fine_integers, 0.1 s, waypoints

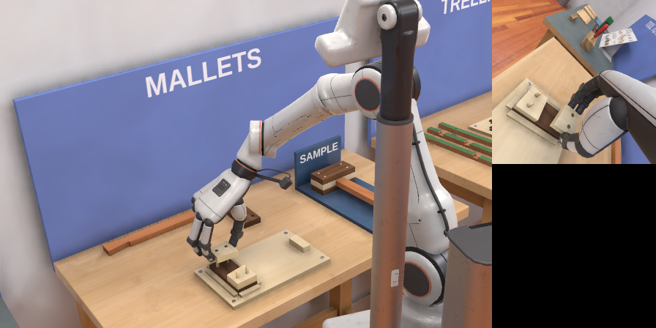R 467 344 83, 15 5 -99, -36 93 -1, 50, tips 21 30 176, 33 101 178, 9 101 178, -14 61 79, -31 59 72. Base. Camera -842 553 973, 87 -19 -45, -24 -97 -6
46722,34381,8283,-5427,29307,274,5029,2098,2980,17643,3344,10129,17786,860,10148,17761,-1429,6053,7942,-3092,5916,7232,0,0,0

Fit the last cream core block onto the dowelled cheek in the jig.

46731,34380,7212,-5549,29329,386,3632,2298,5371,17140,3215,8877,17515,821,9014,17445,-1488,6063,7947,-3011,5889,7299,-5,-13,0
